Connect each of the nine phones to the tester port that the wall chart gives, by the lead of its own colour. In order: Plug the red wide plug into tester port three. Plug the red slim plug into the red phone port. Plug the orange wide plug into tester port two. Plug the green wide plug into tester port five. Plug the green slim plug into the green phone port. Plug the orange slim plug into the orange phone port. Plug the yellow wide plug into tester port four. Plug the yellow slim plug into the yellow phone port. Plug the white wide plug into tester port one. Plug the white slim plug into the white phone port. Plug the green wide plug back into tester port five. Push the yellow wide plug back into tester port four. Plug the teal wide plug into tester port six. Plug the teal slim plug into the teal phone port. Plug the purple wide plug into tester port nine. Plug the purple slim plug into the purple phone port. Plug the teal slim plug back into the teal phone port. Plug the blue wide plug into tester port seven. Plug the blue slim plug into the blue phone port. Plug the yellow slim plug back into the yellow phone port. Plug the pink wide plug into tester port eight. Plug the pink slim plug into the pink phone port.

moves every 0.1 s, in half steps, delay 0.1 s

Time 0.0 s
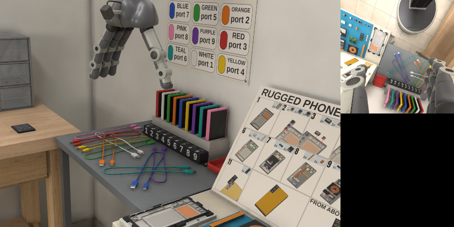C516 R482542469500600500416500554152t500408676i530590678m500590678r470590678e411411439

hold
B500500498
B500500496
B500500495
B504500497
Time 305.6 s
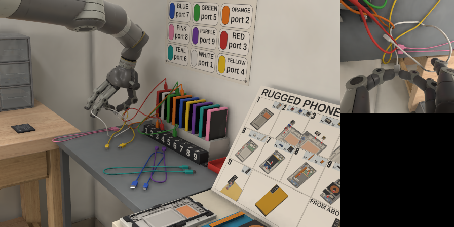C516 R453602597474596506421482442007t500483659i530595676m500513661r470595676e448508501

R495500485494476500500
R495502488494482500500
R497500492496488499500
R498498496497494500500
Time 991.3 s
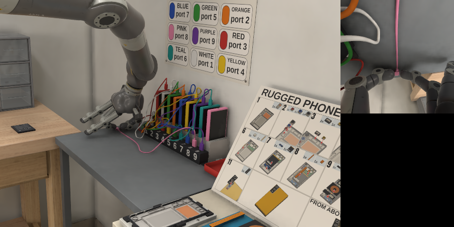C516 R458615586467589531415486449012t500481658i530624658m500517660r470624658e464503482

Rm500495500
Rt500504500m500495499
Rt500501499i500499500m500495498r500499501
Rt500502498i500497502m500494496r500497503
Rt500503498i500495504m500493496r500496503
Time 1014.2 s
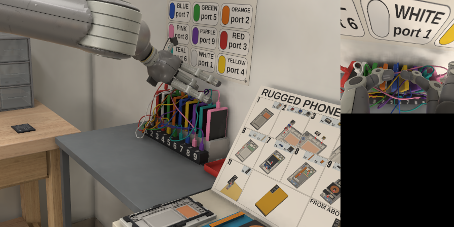C516 R520569558568560543558491419013t500481658i530624657m500518660r470624657e476514431

Rt500499500
R493500496
R487498494
R487500491500498500500m500501500
R488500490498500496500m500501500
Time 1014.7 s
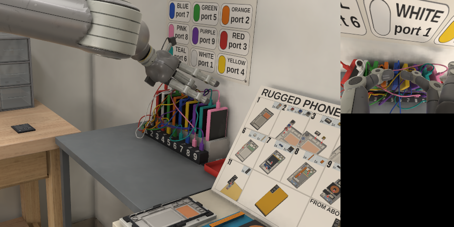C516 R518569557568560543559492419014t500480658i530624657m500517660r470624657e476514430

R487502491497500495500
R488502492497500495500e498508499
R492502493
hold
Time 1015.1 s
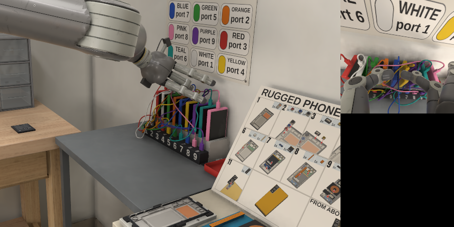C516 R515570555570558542559488420015t500480658i530624657m500518660r470624657e476514429

hold
hold
R508492507503500500500t500501500m500499500
R516484512507500501500
R518488513
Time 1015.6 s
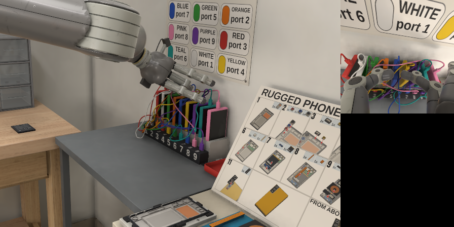C516 R516569555570558542558489420014t500480658i530624657m500518660r470624657e476515429

R518494513
R514502512
R511506509
R509510505
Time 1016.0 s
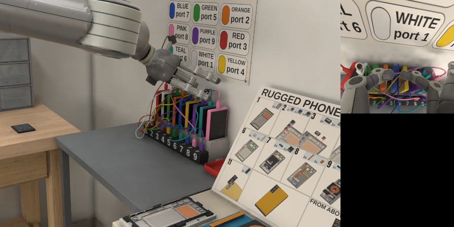C516 R520568558569557544558491419013t500481658i530624657m500517660r470624657e476513430

R505510504
R506508505e498510499
R509504505
hold
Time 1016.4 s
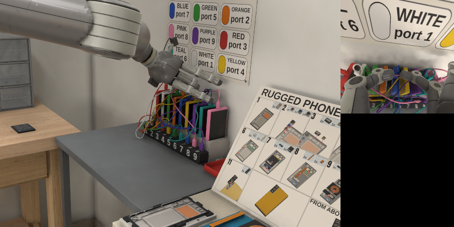C516 R521569559569557544559491420013t500481658i530624657m500517660r470624657e476514432

R503504503
R502504501m500499501
hold
Rt500504500m500496500
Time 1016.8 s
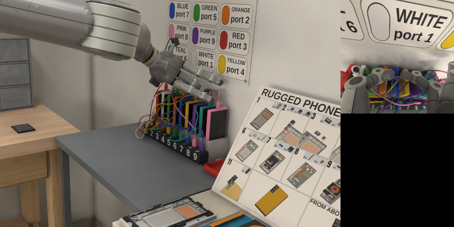C516 R522569560569557544559491419013t500481658i530624657m500518660r470624657e476515432

Rt500503499i500499501m500495498r500499501
R502502501t500509496i500494505m500485492r500494505
R500502500t500513492i500493506m500478486r500493506
R500502500502500501500t500501501i500502498m500500502r500502498
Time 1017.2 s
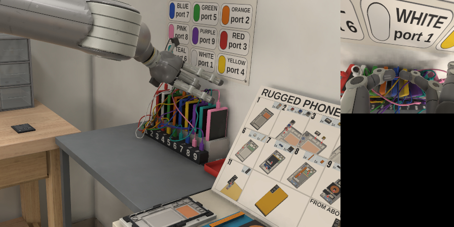C516 R522569560569557544559491419005t500484657i530623658m500513658r470623658e476515432

R500506500t500500501i500501499m500500502r500501499
R500508500t500503499i500494505m500495499r500494504
R498510499t500498501i500503498m500503502r500503498
R497512500t500498502
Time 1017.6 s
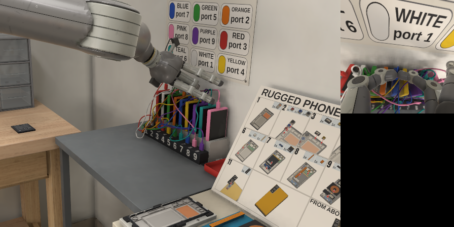C516 R522569560569557544559491419000t500487657i530620661m500510658r470620661e476515432

R499512502m500504503
R500510500t500498502m500503502
Rm500502502
R502500501500500500500t500498501r500502498
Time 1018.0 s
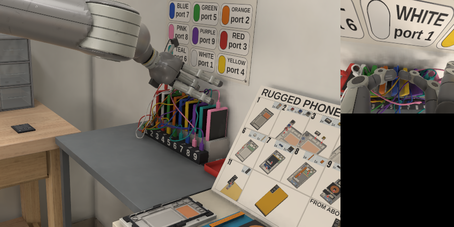C516 R522570559569557544559491420004t500486658i530623659m500513660r470623658e476515432

hold
Rm500500501
Rm500499500
hold
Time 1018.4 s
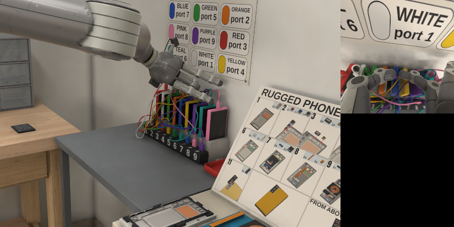C516 R522569560569557544559491420006t500485658i530623659m500514661r470623659e476514432

hold
R502506501m500499499
Rt500501500m500498499
R500508503
R499510502
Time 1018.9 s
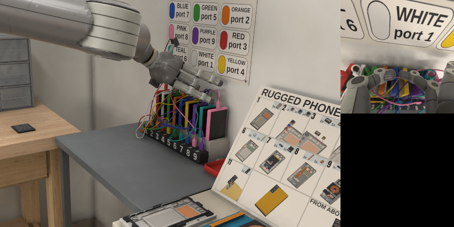C516 R522570560570557544559491420005t500485658i530623659m500513660r470623659e476515432

R499512502
R502514501m500498500
R502516501
R499516502
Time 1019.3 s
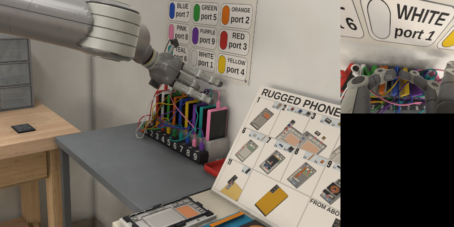C516 R522570560570556544559491420004t500486658i530623659m500513660r470623659e476515432

hold
hold
R502516501
Rm500497500
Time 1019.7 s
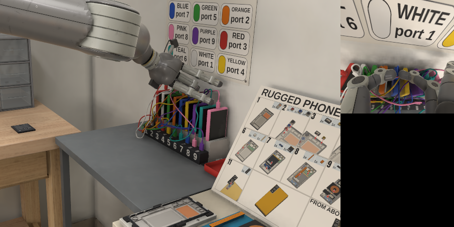C516 R522570560570556544559490420004t500486658i530623659m500513660r470623659e476515432

Rt500499501
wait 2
R500516503
Rm500498499
R499518504t500499501
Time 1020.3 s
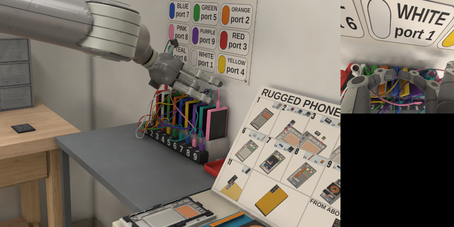C516 R522570560570556544559490420003t500486658i530623659m500512660r470623659e476515432

R499520504
R500522503
R500522503
R500524503
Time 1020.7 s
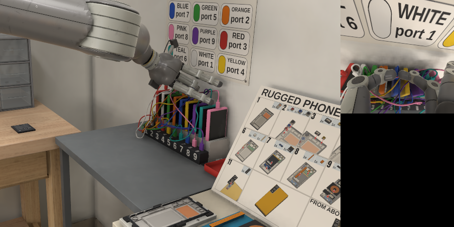C516 R522570560570556544559490420003t500486657i530623659m500512660r470623659e476515432

hold
Rt500498502
Rm500498501
hold
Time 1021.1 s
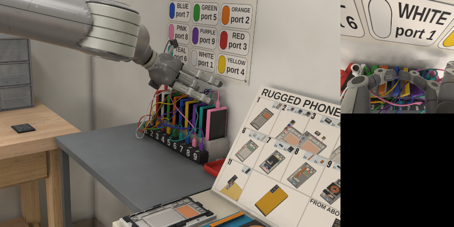C516 R522571560570556544559490420003t500486657i530623659m500512659r470623659e476515433

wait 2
R502522501502500504500
R503522500
R503522500t500498502m500499502
R504520498505500504500
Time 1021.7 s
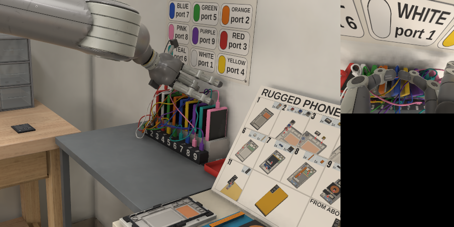C516 R522570560570556544559490420003t500485658i530623659m500511659r470623659e476515432

R504520498
R504520498503500505500
R504522498502500504500m500501502
Rm500502502
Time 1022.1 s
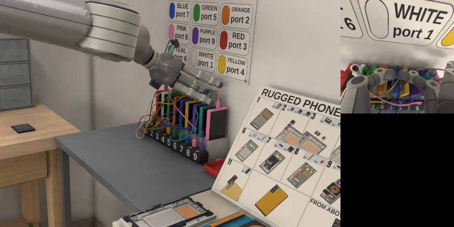C516 R522570559569557545559493419002t500484658i530623659m500510659r470623659e476515431

R503524500t500500501
R502526501m500503502
Rm500503503
Rm500503503
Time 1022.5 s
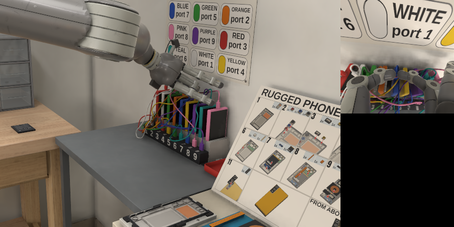C516 R522570559569556545559493419002t500485658i530623659m500511659r470623659e476515431

R503526500t500500501m500503503
Rt500501500
Rm500504503
hold
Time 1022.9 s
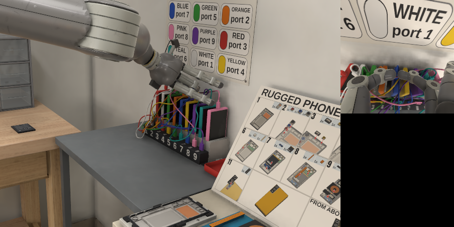C516 R522570559569556545559492419002t500485658i530623659m500511659r470623659e476515431

hold
Rt500499500m500503503
Rt500497500m500505503
R502518501t500495501m500507503e497516497
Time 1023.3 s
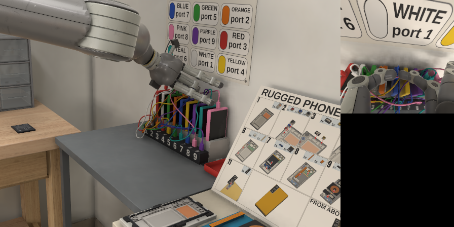C516 R522570559569556545559492419003t500486658i530623659m500513660r470623659e476515431

R502508501t500494501m500507503
R502506501m500507503
Rt500496500
R495506496
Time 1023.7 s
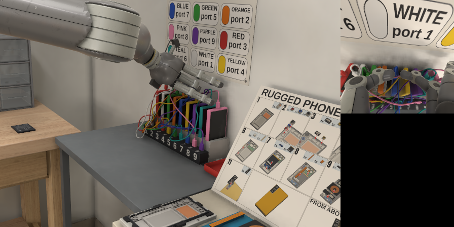C516 R522570559569557545559492419013t500481658i530623659m500518661r470623659e476515431

R489504491m500501501
R482502487t500500501m500499500r500502498
R477500483t500503500i500501499m500495497r500501499
R471496485t500505498i500498502m500491495r500498501
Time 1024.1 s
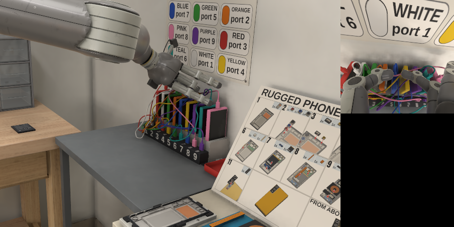C516 R520570558569557545559493419017t500479658i530623659m500520662r470623659e476515429

R462492489t500500499i500502498m500497498r500502498e498506490
R457492498498500499500t500501500r500505496e499508502
R458494506t500500501r500505496e500506513
R460496510r500504496e500504518
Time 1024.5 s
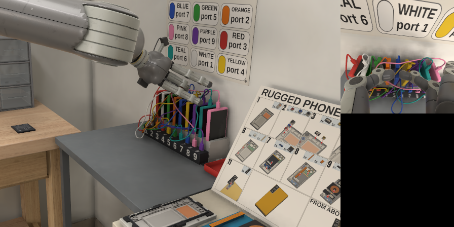C516 R512569555569557545559493419010t500481657i530622659m500515659r470621661e475516427

R464496508497500500500e500502518
R478496505r500502498
R490498502r500503497
hold
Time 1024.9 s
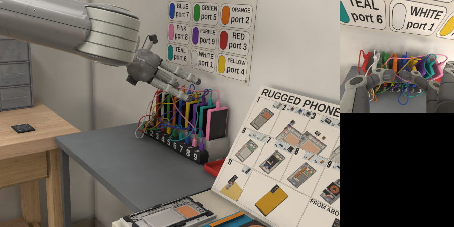C516 R504568557569557544559492420010t500482658i530622659m500515659r470621660e475517430

Rr500504496
hold
R485500493503500497500r500503497
R464500480507500492500
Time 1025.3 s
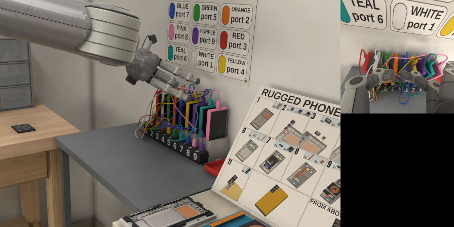C516 R504568557569557544559492419010t500482658i530622659m500515659r470621660e475517430

R448502468509500489500e491534471
R441504465510498488500r500503497e487542465
R441512468516498485500
R444522470520500480500r500503497
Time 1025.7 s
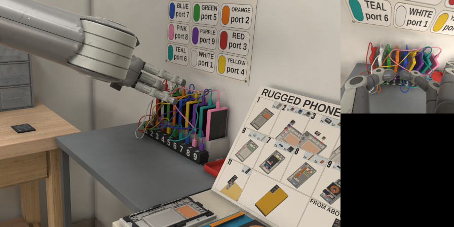C516 R492568550573548549559493420010t500482658i530622659m500515660r470620661e474523424

R445528472521500479500r500503497
R447532473521498479500r500503497e480544486
R456528478517498480500r500506494e488528495
R468520485513498485500e495514506
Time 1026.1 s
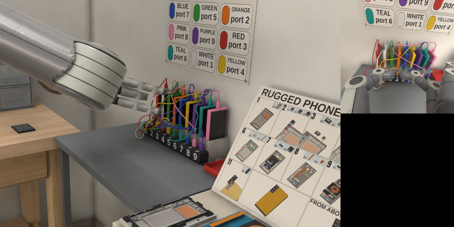C516 R481573544578528556559496419010t500482658i530622659m500515660r470618663e469534418

R482512493509500492500e499504507
R494504498
hold
R500502500
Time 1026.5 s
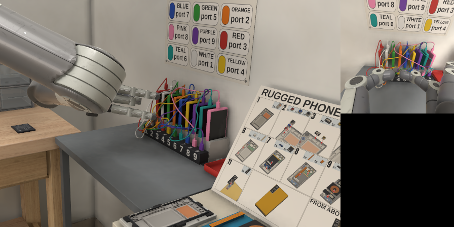C516 R477575542579521557559498419010t500482658i530622659m500515660r470619662e469535419

hold
hold
Rt500499501m500502502r500505496
Rt500488511m500513511
Rt500464521m500537520r500505496
